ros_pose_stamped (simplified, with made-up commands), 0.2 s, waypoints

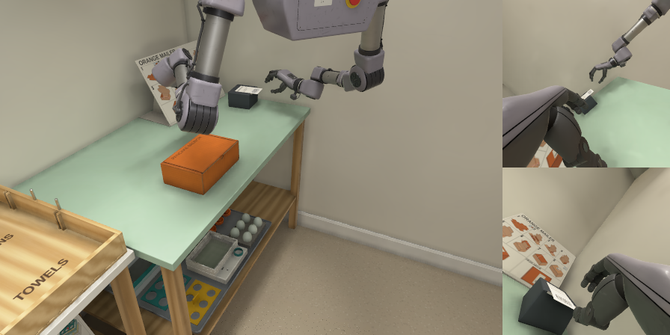R 560 -182 857, 75 32 -57, 53 22 82, 35, tips 15 21 124, 23 72 126, 5 72 125, -13 72 121, -33 73 110. L 390 196 917, 20 -28 -94, -54 77 -34, 90, tips 15 6 124, 25 -99 125, 5 -99 125, -15 -99 122, -39 -97 106. Base. Camera -849 590 1430, 76 -36 -53, -43 -90 -1
right_pose: {position: {x: 0.5598, y: -0.1823, z: 0.8571}, orientation: {x: 0.491, y: 0.739, z: 0.384, w: 0.255}}
right_gripper: {position: 0.0354}
right_thumb: {thumb_x: 0.0151, thumb_y: 0.0214, thumb_z: 0.1244}
right_index: {index_x: 0.0227, index_y: 0.0716, index_z: 0.1256}
right_middle: {middle_x: 0.0050, middle_y: 0.0720, middle_z: 0.1251}
right_ring: {ring_x: -0.0131, ring_y: 0.0725, ring_z: 0.1215}
right_little: {little_x: -0.0335, little_y: 0.0729, little_z: 0.1097}
left_pose: {position: {x: 0.3902, y: 0.1962, z: 0.9174}, orientation: {x: -0.295, y: 0.940, z: -0.165, w: 0.053}}
left_gripper: {position: 0.0898}
left_thumb: {thumb_x: 0.0148, thumb_y: 0.0056, thumb_z: 0.1241}
left_index: {index_x: 0.0253, index_y: -0.0989, index_z: 0.1253}
left_middle: {middle_x: 0.0050, middle_y: -0.0995, middle_z: 0.1254}
left_ring: {ring_x: -0.0155, ring_y: -0.0994, ring_z: 0.1217}
left_little: {little_x: -0.0386, little_y: -0.0969, little_z: 0.1058}
base: {forward: 0.0000, left: 0.0000, turn_left: 0.000}

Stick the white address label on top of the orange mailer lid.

right_pose: {position: {x: 0.5609, y: -0.1788, z: 0.8430}, orientation: {x: 0.487, y: 0.742, z: 0.385, w: 0.253}}
right_gripper: {position: 0.0355}
right_thumb: {thumb_x: 0.0150, thumb_y: 0.0214, thumb_z: 0.1244}
right_index: {index_x: 0.0225, index_y: 0.0721, index_z: 0.1249}
right_middle: {middle_x: 0.0050, middle_y: 0.0719, middle_z: 0.1248}
right_ring: {ring_x: -0.0134, ring_y: 0.0727, ring_z: 0.1215}
right_little: {little_x: -0.0339, little_y: 0.0727, little_z: 0.1097}
left_pose: {position: {x: 0.3901, y: 0.1964, z: 0.9175}, orientation: {x: -0.295, y: 0.940, z: -0.165, w: 0.053}}
left_thumb: {thumb_x: 0.0149, thumb_y: 0.0052, thumb_z: 0.1240}
left_index: {index_x: 0.0251, index_y: -0.0981, index_z: 0.1254}
left_middle: {middle_x: 0.0050, middle_y: -0.0991, middle_z: 0.1253}
left_ring: {ring_x: -0.0153, ring_y: -0.0996, ring_z: 0.1217}
left_little: {little_x: -0.0385, little_y: -0.0971, little_z: 0.1063}
base: {forward: -0.0003, left: 0.0001, turn_left: 0.000}
